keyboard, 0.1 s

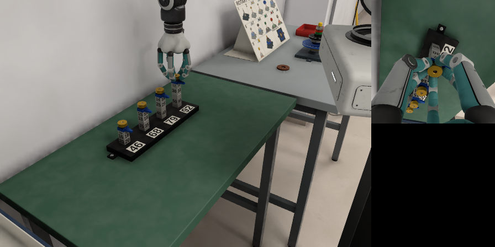R -44 460 1057, 0 100 0, 40 0 -92, 26, tips 0 -16 147, 19 -7 147, 14 19 147, -13 18 147, -17 -5 147. Base. Camera 599, -1 53 85, 100 2 0

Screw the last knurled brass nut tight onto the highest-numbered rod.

> d1 e11 x18 thumb 0 3 -2 index -4 2 -2 middle -3 -3 -2 ring 2 -3 -2 little 5 1 -3
